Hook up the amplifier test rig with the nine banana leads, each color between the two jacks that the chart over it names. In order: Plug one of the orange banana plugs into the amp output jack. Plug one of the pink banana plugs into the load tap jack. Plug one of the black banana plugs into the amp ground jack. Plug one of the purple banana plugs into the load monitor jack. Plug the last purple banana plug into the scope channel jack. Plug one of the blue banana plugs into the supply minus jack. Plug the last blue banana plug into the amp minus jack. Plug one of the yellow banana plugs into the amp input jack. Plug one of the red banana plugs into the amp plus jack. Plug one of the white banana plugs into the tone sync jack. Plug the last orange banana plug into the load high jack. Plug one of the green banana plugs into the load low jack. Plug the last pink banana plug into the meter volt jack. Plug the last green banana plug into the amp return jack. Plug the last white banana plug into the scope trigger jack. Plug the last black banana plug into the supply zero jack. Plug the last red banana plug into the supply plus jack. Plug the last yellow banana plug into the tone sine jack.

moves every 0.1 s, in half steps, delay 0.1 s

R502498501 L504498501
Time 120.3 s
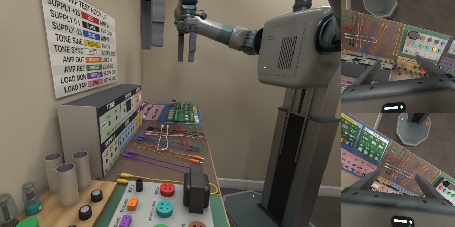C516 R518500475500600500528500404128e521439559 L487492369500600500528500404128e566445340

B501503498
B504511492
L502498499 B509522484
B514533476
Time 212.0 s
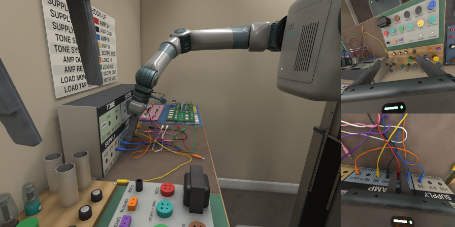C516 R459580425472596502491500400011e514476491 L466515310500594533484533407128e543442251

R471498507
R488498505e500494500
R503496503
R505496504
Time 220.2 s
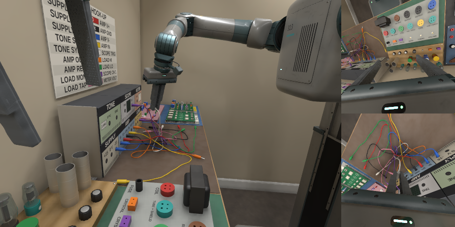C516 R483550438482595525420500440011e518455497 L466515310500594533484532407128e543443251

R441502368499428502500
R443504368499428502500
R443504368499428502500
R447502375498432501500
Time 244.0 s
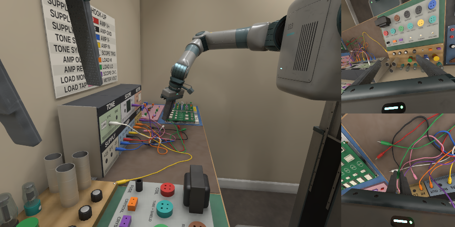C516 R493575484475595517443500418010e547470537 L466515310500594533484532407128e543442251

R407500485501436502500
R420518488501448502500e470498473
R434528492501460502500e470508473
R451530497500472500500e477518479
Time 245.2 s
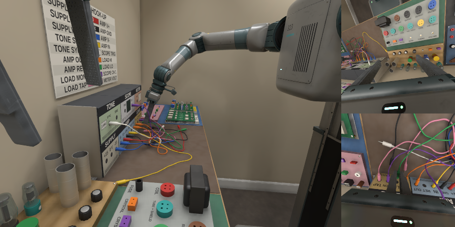C516 R470580481469595503491500400010e542473533 L466515310500594533484532407128e543443251

R500498500501500498500
R496500501
R487500501
R481500501501500498500
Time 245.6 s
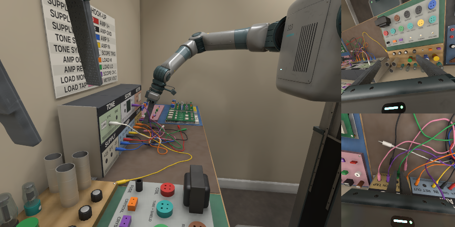C516 R469580481469595503491500400010e541473532 L466515310500594533484532407128e543443251

R477498502
R474498503
R472498503
R468498502
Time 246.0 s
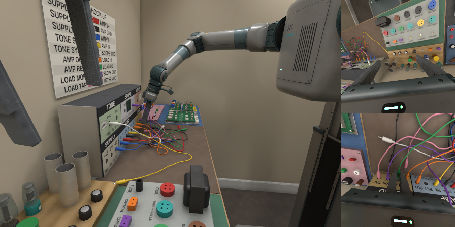C516 R466580482471596503491500400010e539473531 L466515310500594533484532407128e543443251

R466498503
R468496504
R468496504
R476498504
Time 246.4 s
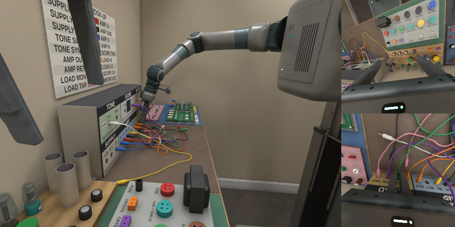C516 R464580482473596503491500400011e538473528 L466515310500594533483532407128e543443252

R491498502
R504498501
R506498500
hold
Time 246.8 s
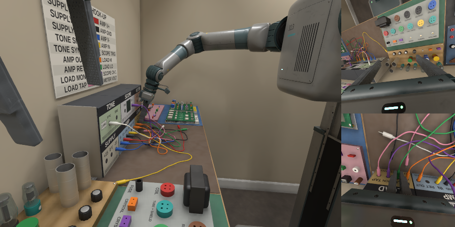C516 R463580482472596503491501400010e538473529 L466515310500594533484532407128e542443252

hold
hold
hold
hold
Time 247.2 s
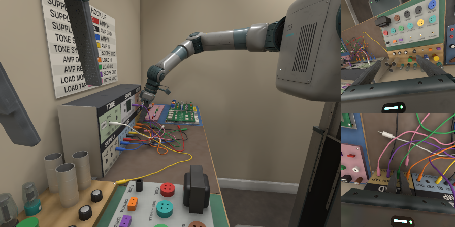C516 R463580482470595503491501400010e538473529 L465515310500594533484532407128e543443251

R504496499498500499510
hold
hold
hold
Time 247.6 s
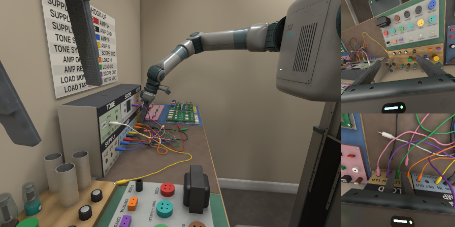C516 R463580482470595503491500400020e539473530 L466515310500594533484532407128e543443251

R506488502
R513470499
R532456490499496502500
R559454475499492502500
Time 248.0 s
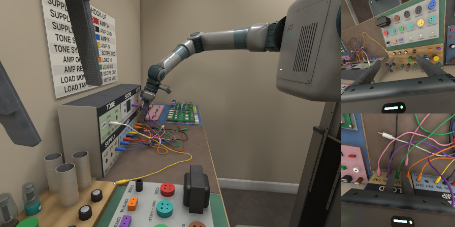C516 R464579482470596502491500400020e539473530 L465515310500594533484532407128e543443251

R579466464499486502500e525478523
R584482459499486502500
R568492465500488500500
R549500474500492500500
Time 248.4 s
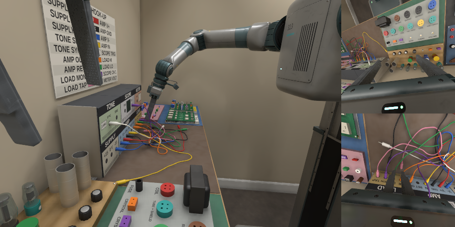C516 R474573477469595501497500400020e544469534 L466515310500594533484532407128e543442251

R530500483500494500500
hold
R509498496
hold
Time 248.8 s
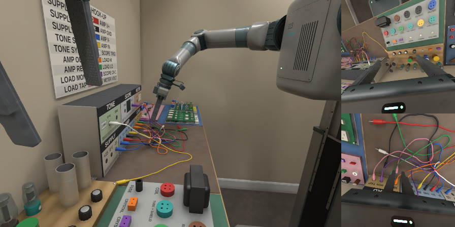C516 R480573473469595500501500400020e545469535 L465515310500594533484532407128e543442251

hold
hold
R502516494500500500480
R501532490
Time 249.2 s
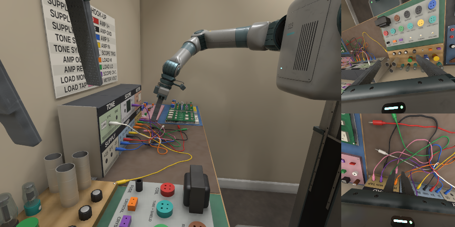C516 R480573473469595499501500400020e545469535 L466515310500594533484532407128e543442251

R495554488
R488562492
R481560501
R478548506
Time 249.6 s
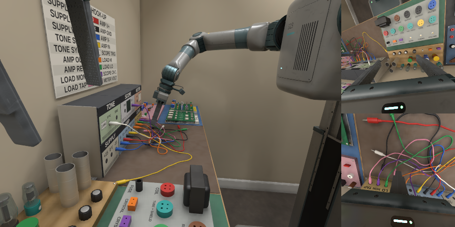C516 R479580471469595500501500400000e542474533 L466515310500594533484532407128e543442251

R473530513
R472512519
R479504517
Re490494491
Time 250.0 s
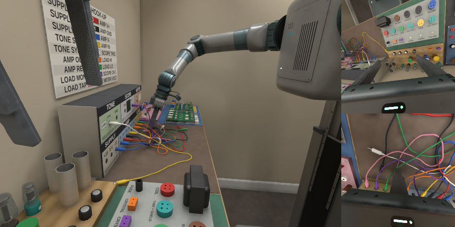C516 R475586473469595499501500400000e540477531 L466515310500594533484532407128e543442251

R497498503
hold
hold
hold
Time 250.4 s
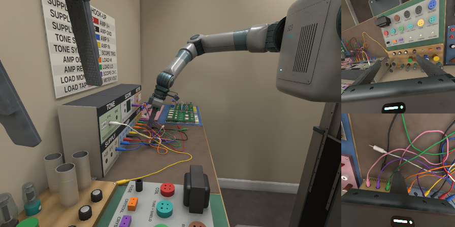C516 R474586474469595499501500400000e540476531 L465515310500594533484533407128e543443251

R502498501500502500520
hold
hold
hold
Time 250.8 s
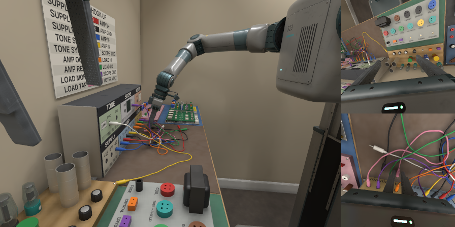C516 R474586474469595500500500400020e540476531 L466515310500594533484532407128e543443251

R500504500
R498512499
R498518501
R496518501
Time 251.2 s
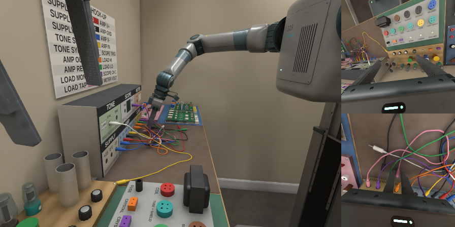C516 R473587474469595500500500400020e539477530 L466515310500594533484532407128e543443251

R498514501
hold
R500504500
hold
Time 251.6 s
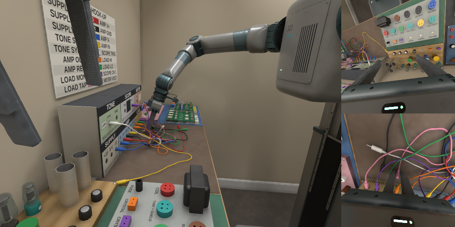C516 R473590474469595500500500400020e539478530 L466515310500594533484532407128e543443251

hold
hold
R502500501500500500480
hold
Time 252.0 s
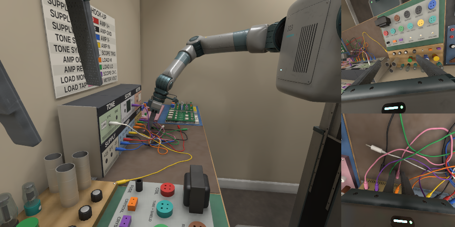C516 R472590474469595500500500400020e539478529 L466515310500594533484532407128e543443251

hold
hold
R504498501
R518488503
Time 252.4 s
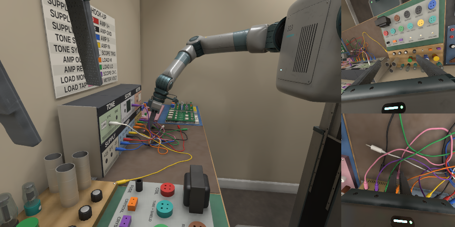C516 R473590474469595500500500400010e539478529 L466515310500594533484532407128e543443251

R532474503
R541446503
R539420502
R525396507500502500500
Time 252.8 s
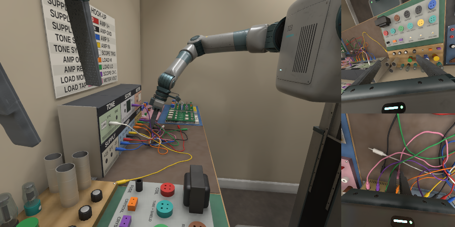C516 R476587474469595500500500400010e541477532 L465515310500594533484533407128e543443251

R509382513500504500500
R486376521501508498500e519432514
R468378526501512498500e511432505
R460390526501512498500e503440497
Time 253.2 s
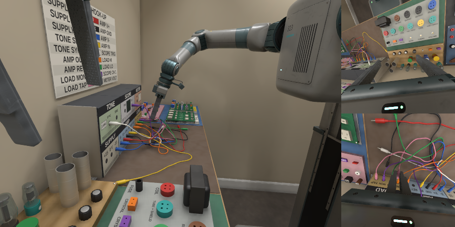C516 R478569476468595500498500400010e546467536 L466515310500594533484532407128e543443251

R460408524500510500500e500454494
R469436516500508500500e498466493
R476458512
R488480507
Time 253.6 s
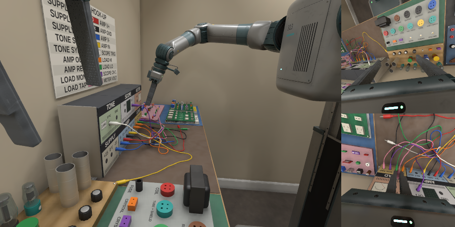C516 R472554480469595502492500400010e547459536 L466515310500594533484532407128e543443251

R493490504
hold
hold
R502498501
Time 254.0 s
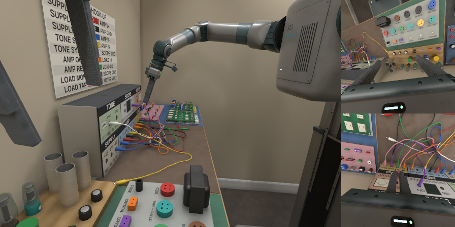C516 R470551481469595503491500400010e547457536 L466515310500594533484532407128e543443251

hold
hold
R499498502499500502500
R496498501
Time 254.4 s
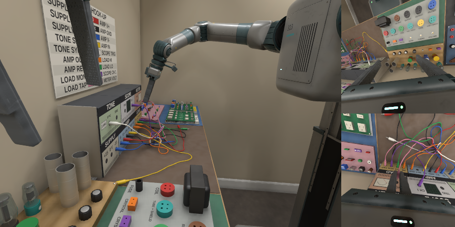C516 R470551481469595503491500400010e547457536 L466515310500594533484532407128e543443251

R487498503
R481498503
R477498502
R474498503
